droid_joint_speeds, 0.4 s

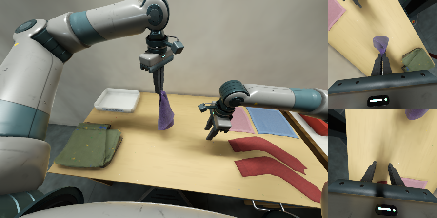R joints 83 47 -87 136 -95 92 -1, 430 -193 979, 0 1 -100, 100 -1 0, 45. L joints 103 25 -80 109 106 -100 -35, 514 62 1168, 0 0 -100, -84 54 0, 4. Torso joints 749. Base. Head 5 48. Camera 134 6 1472, 66 6 -75, 9 -100 0

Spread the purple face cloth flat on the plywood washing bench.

[0.00, 0.00, 0.00, 0.00, 0.00, 0.00, 0.00, 0.65, 0.00, 0.00, 0.00, 0.00, 0.00, 0.00, 0.00, 0.99, 0.000, 0.000, 0.000, 0.000, 0.00, 0.00]
